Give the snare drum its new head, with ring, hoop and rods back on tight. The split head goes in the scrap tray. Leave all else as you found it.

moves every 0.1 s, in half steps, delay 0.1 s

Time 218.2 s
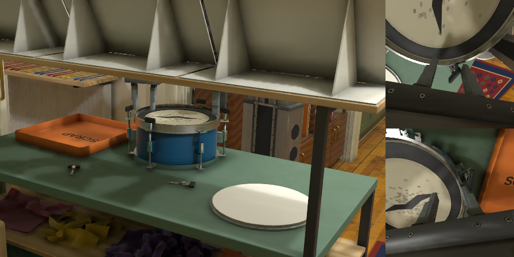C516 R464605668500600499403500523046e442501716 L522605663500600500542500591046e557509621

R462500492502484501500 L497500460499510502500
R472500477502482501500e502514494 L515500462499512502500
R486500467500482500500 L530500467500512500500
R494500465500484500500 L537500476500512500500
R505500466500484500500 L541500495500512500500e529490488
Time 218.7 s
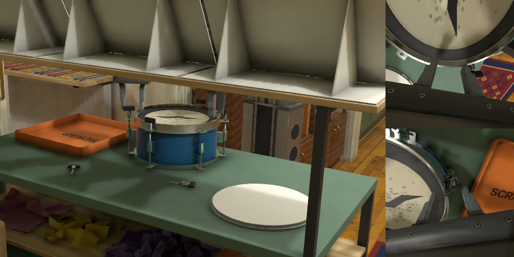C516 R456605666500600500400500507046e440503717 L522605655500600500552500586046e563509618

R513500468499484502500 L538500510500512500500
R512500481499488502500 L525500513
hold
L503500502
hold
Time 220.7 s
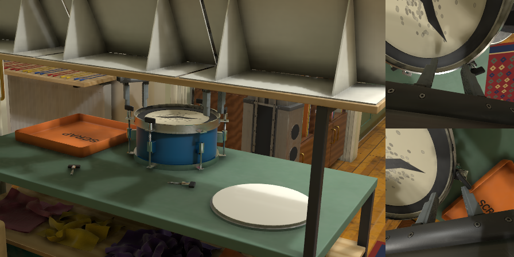C516 R457605673501600500409501458046e437500721 L520605656500600500578500563046e560509620

R499498464499484502500e512520481 L542500505498512499500
R512498467500482500500e518512479 L537500524498512499500
R519500470500482500500e521508478 L518500538500514500500
R527500477499482502500e524504477 L500500545500514500500
R531500492500482500500e519496486 L485500545500512500500
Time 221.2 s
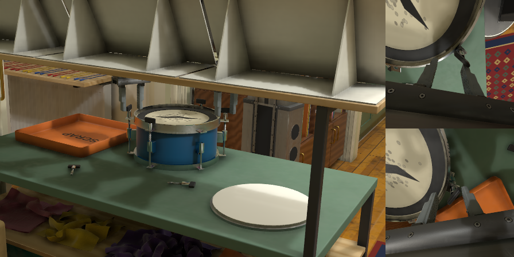C516 R457605664500600500417500444046e441503716 L528605659500600500585500553046e563508618

R534498505500484500500 L475500543501512498500
R533498523498484499500 L463498528501512498500e462492523
R526500533498482499500 L457498511500512500500
R510500540500482500500 L459498490501512503500
R493500541500484500500 L467500474501512503500
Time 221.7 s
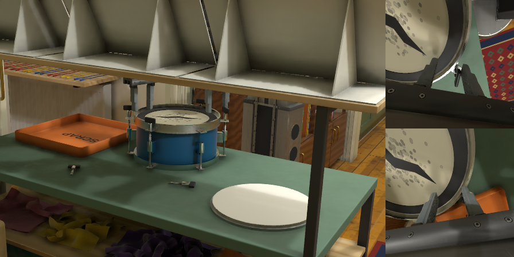C516 R465605667500600499427500431046e443502715 L521605667501600500590499543046e552507624

R477500535500486500500 L486500463500510500500
R469500530503488499500 L503500462500508500500
R464500522503494499500 L515500465
R462500511500498500500 L527500470
R462500492 L535500482
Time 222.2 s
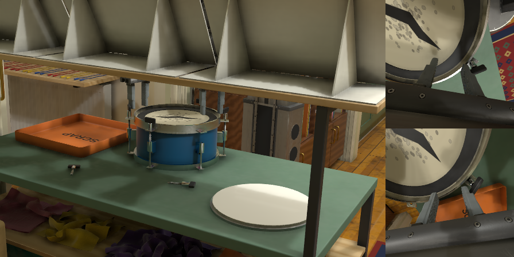C516 R459605675500600500436500423046e437500722 L518605659500600500594500535046e557508621

R467500477e498512496 L542500498
R481500466e504522486 L536500518
R496500462e514520478 L527500532
R495500471 L520500527
R493500481497500498500 L516500512504500500500
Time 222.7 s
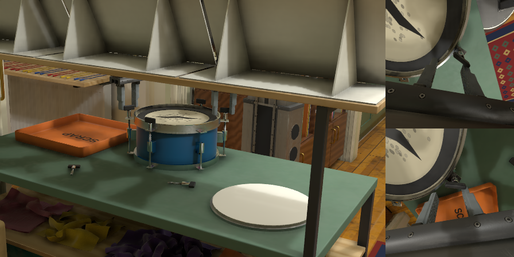C516 R453605669501600500437500423046e437503721 L527605660500600500594500535046e562508619

R500502488480500475500 L508502510531500511500
R506504490462500452500 L501504513558500521500
R507502493451500443500 L495502511571500526500
R509498494449502439500 L494498510573500528500e645576467
R508494495449502439500 L496494509573500528500
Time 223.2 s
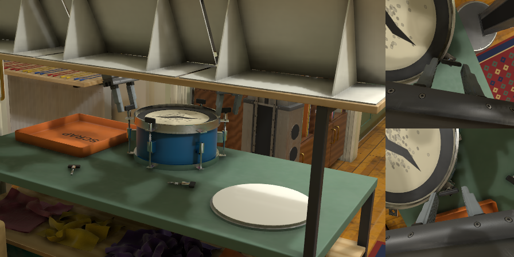C516 R453605665528593477437500423046e422512737 L529605664488593535594499535046e586519610

R504492498451500443500 L497492508570500528500
R501492498469500463500 L499494502545500519500
hold
R501498498
R500500500498500499500
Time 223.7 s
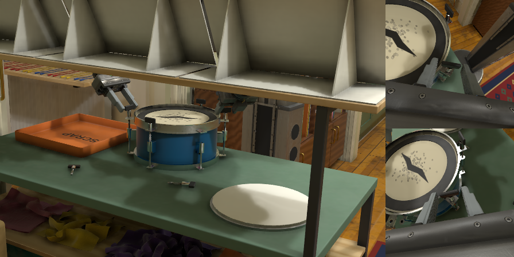C516 R454604664559565452436500423046e412531757 L528604665473565572594500535046e606533608

hold
hold
hold
R502500501500500500460 L500500500500500500460
R502500501500500500460 L500500500500500500460
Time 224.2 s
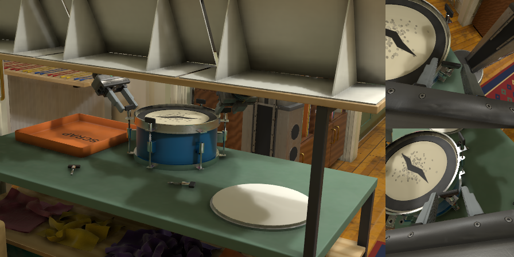C516 R454604664559564451436500423046e412531757 L528604665473564572594500535046e606533608

R500500500500500500460 L500500500500500500460
R500500500500500500464 L500500500500500500464
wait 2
R500498500 L500498500
R500496500 L500496500
R500494500 L500494500
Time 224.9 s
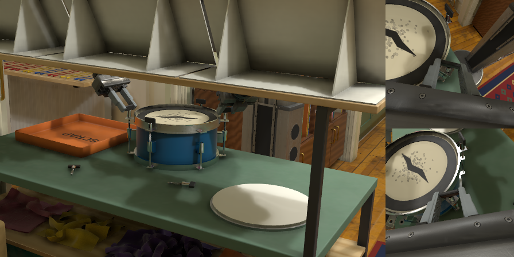C516 R454604664559564451437500423035e412531757 L528604665473564572594500535035e606533608

R500494500 L500494500
R500490500 L500490500
R500482500 L500482500
R500482500 L502480501
R500490500
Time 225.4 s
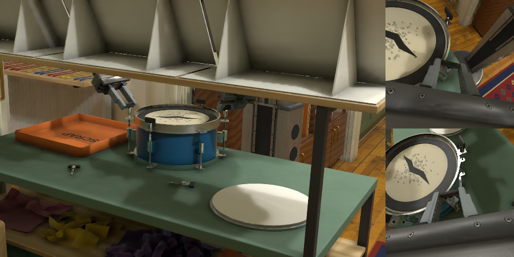C516 R454601664559564451436500423035e412530758 L528601665473564572594500535035e606531608

hold
hold
hold
R502468501 L500468500
R497440501504504498500 L499442497500494496500
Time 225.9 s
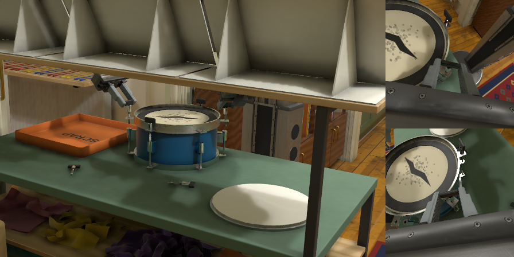C516 R454600664559564451437500423035e412529758 L528600665473564572594500535035e607531608

R478440505518522487500 L503456481505472477500
R459458509535540475500 L506486461509450456500
R450468508542548468500 L505500448513438447500
R449472505542550468500 L502502444515434448500e524486503
R456482505541550469500 L504504446515432450500e527490503
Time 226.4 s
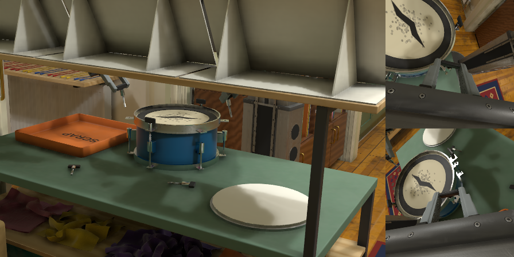C516 R447587666557565450421526444035e410523763 L529592658469568566574473562035e612526608

R463494505541552469500e498494506 L506508447515430450500
R476516504541552469500 L506526442518430454500
R482534498541552469500 L503544433518428457500
R488546497539552468500 L499564428520428458500
R487546494539554468500 L498574422521428459500
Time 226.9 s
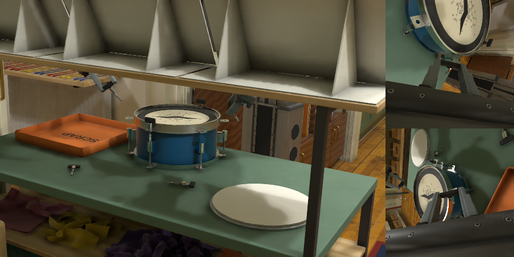C516 R438588667553569450421561501035e410524764 L530598642461574555505442581035e618527609

R488544497538554467500 L499578423524428463500
R489544498537552469500 L500576426523426465500
R491544499535554468500 L500578426524424466500
R489544498535556468500 L497574427526426471500
R488546497535556468500 L492564438527424472500
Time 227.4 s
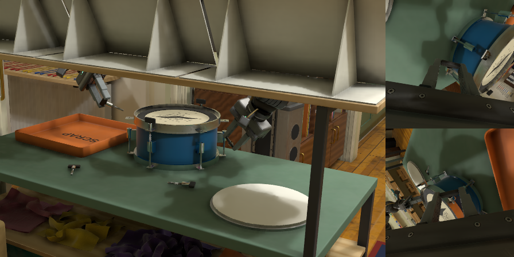C516 R435601665549571449458570558035e411534762 L530618621454578543436437545035e617538610

R488544492534554469500 L486548455529424473500
R491548480535556468500 L479532477531424477500e500530507
R494550465533556467500 L474518495532424480500e505528508
R495554452532556468500 L473510502534424481500e509524508
R495554442531556470500 L473510502536424485500
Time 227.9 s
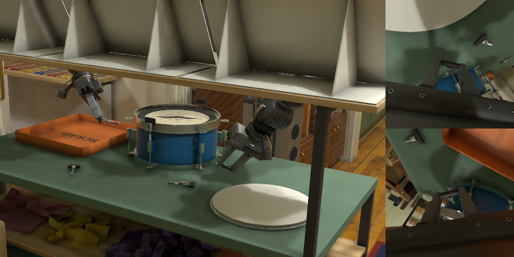C516 R432614661544573449517549585035e414545756 L526630611446579529416454472035e616548612

R496556440529556469500 L473510502536424488500
R496556440530558467500 L473508502537424490500
R496554443528554471500 L473508502539426492500
R496552450523546475500 L475510503538432493500
R498550463515534484500 L480518501530446498500
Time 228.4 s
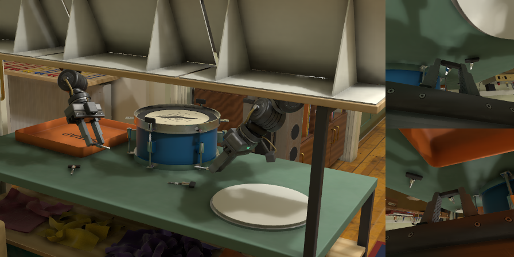C516 R431629645540576448569512571035e427554735 L518633611439578516456483412035e617557615

R499542480507518493500 L487526501522464500500
R497530493504508498500 L493528503512480500500
R498520499 L496524502
L500514500
hold
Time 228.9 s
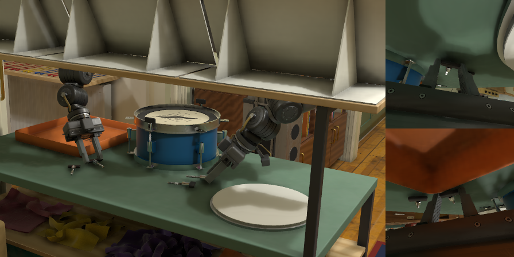C516 R431639640538577448581500559035e440558723 L515639612436576510485500401035e616564617

L502500501
R500500500
hold
R500500500500500500513 L500500500500500500513
hold
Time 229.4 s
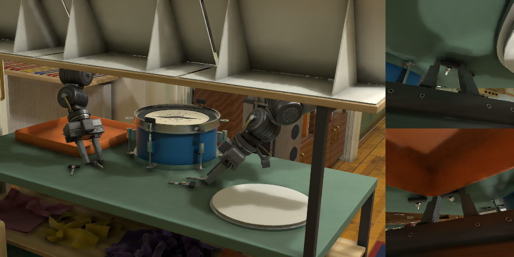C516 R431640640538577448581500559035e440559722 L515640612436576510485500401035e616564617

hold
hold
hold
hold
R500478500 L500478500e501480491
R501452503 L501450503498502499497e508468488
